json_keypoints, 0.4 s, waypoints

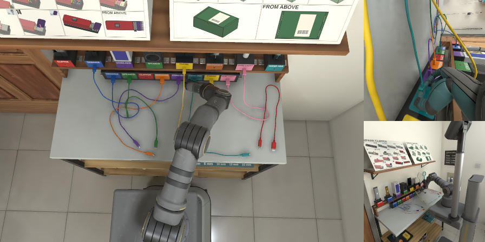R 634 -89 30, 71 -6 -70, 9 100 2, 6, tips 17 26 91, 15 50 92, 5 38 53. Base. Camera 117 -52 1145, 29 1 -96, 2 -100 0
{"arm": {"points": [548.7, -82.2, 114.6, 632.8, -101.7, 30.2, 635.2, -75.9, 30.6], "thumb": [16.6, 25.6, 90.6], "index": [15.5, 50.4, 91.6], "middle": [5.1, 37.8, 52.7]}, "base": [0.0, 0.0, 0.000]}

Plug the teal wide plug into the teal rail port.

{"arm": {"points": [554.2, -97.2, 114.3, 640.4, -101.9, 30.3, 638.5, -82.0, 29.6], "thumb": [17.7, 49.3, 75.8], "index": [20.1, 29.2, 75.6], "middle": [5.2, 37.8, 52.8]}, "base": [0.2, 0.0, 0.000]}
